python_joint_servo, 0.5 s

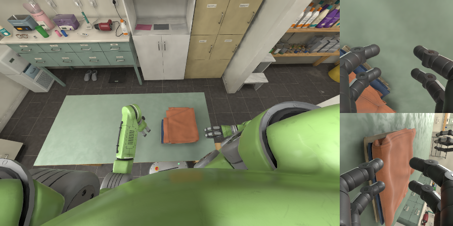R joints 67 -17 72 8 103 -159 -77, 264 -310 115, 16 88 -45, 8 44 89, 34, tips 18 -24 147, 18 25 147, -18 25 147, -18 -25 147. L joints -15 -34 54 83 132 131 7, 374 119 132, 0 1 -100, 77 63 0, 44, tips 18 30 147, 18 -30 147, -18 -30 146, -18 30 146. Torso joints 845. Base. Head -12 63. Camera 94 -14 872, 45 -9 -89, -20 -98 0
right.servo_j([1.165, -0.296, 1.249, 0.132, 1.799, -2.771, -1.347])
right.gripper.move(0.034)
right.move_thumb(0.018, -0.024, 0.147)
right.move_index(0.018, 0.025, 0.147)
right.move_middle(-0.018, 0.025, 0.147)
right.move_ring(-0.018, -0.025, 0.147)
left.servo_j([-0.262, -0.590, 0.950, 1.448, 2.309, 2.281, 0.120])
left.gripper.move(0.044)
left.move_thumb(0.018, 0.030, 0.147)
left.move_index(0.018, -0.030, 0.147)
left.move_middle(-0.018, -0.030, 0.146)
left.move_ring(-0.018, 0.030, 0.146)
torso.move(0.845)
base.move(0.000, 0.000, 0.000)
head.move(-0.202, 1.098)

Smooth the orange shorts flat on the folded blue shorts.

right.servo_j([1.110, -0.515, 1.325, 0.347, 1.737, -2.684, -1.356])
right.gripper.move(0.014)
right.move_thumb(0.018, -0.015, 0.147)
right.move_index(0.018, 0.014, 0.147)
right.move_middle(-0.018, 0.016, 0.147)
right.move_ring(-0.018, -0.014, 0.147)
left.servo_j([-0.262, -0.588, 0.946, 1.448, 2.312, 2.276, 0.123])
left.move_index(0.018, -0.031, 0.147)
torso.move(0.847)
